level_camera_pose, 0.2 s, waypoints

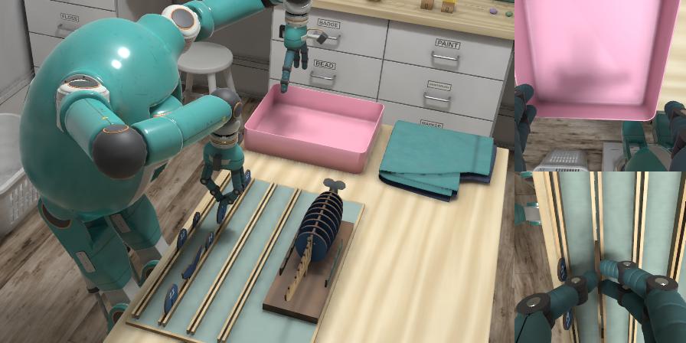R -38 963 1299, 1 100 2, 95 0 -31, 0, tips 0 -9 144, 12 6 146, -12 6 146. L 128 873 1727, 1 100 0, -34 0 -94, 126, tips 0 75 145, 12 -74 147, -12 -74 147. Base. Camera 1062, 2 57 82, 100 -4 0
R491741575501600502595500469000t500500500i500500500m500500500 L532718682501600500466500406126t500500500i500500500m500500500 B500500500

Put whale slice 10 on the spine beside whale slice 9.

R495732570500600502599500485000t500520489i500485492m500484492
